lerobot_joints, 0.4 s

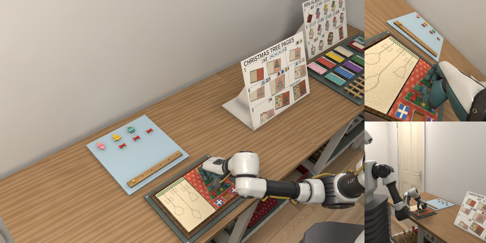R joints -10 23 118 -5 -83 54, 366 -381 30, -2 3 -100, 71 -70 -3, 7, tips 17 32 104, 18 63 108, 6 44 74, -10 40 66, -22 39 59. Torso joints 365. Base. Camera 502 309 1008, -1 -71 -71, -99 -7 9
{"j1.pos": -10.1, "j2.pos": 23.4, "j3.pos": 118.0, "j4.pos": -4.8, "j5.pos": -83.3, "j6.pos": 53.8, "grip.pos": 7, "thumb_x.pos": 16.7, "thumb_y.pos": 32.0, "thumb_z.pos": 104.5, "index_x.pos": 18.0, "index_y.pos": 63.5, "index_z.pos": 107.6, "middle_x.pos": 6.1, "middle_y.pos": 43.5, "middle_z.pos": 74.0, "ring_x.pos": -9.5, "ring_y.pos": 40.0, "ring_z.pos": 66.0, "little_x.pos": -21.7, "little_y.pos": 39.2, "little_z.pos": 59.1, "t1.pos": 365.2, "forward.pos": 0.0, "left.pos": 0.0, "turn_left.pos": 0.0}

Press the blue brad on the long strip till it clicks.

{"j1.pos": -10.4, "j2.pos": 22.7, "j3.pos": 116.7, "j4.pos": -5.2, "j5.pos": -82.2, "j6.pos": 53.5, "grip.pos": 10, "thumb_x.pos": 18.7, "thumb_y.pos": 29.0, "thumb_z.pos": 107.1, "index_x.pos": 18.0, "index_y.pos": 63.3, "index_z.pos": 107.5, "middle_x.pos": 6.6, "middle_y.pos": 43.3, "middle_z.pos": 73.9, "ring_x.pos": -9.5, "ring_y.pos": 40.0, "ring_z.pos": 66.1, "little_x.pos": -21.5, "little_y.pos": 39.1, "little_z.pos": 59.1, "t1.pos": 364.8, "forward.pos": 0.0, "left.pos": 0.0, "turn_left.pos": 0.0}
